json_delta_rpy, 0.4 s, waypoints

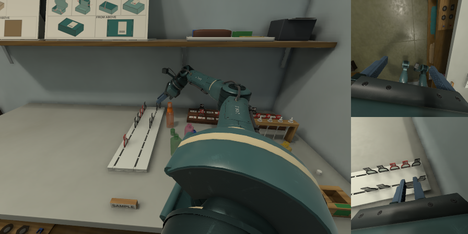R 434 -729 99, 71 10 -69, 28 -95 16, 19. L 520 169 247, 0 0 -100, 0 -100 0, 110. Base. Head -67 29. Camera 65 -83 407, 34 -80 -49, -92 -39 0

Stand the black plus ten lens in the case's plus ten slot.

{"right": {"position": {"x": -137.9, "y": -48.6, "z": 25.5}, "rotation": {"roll": 0.6, "pitch": -0.4, "yaw": -21.7}, "grip": 0.15}, "left": {"position": {"x": -0.2, "y": -0.1, "z": 0.2}}, "base": {"forward": 0.0, "left": -0.1, "turn_left": 0.0}}
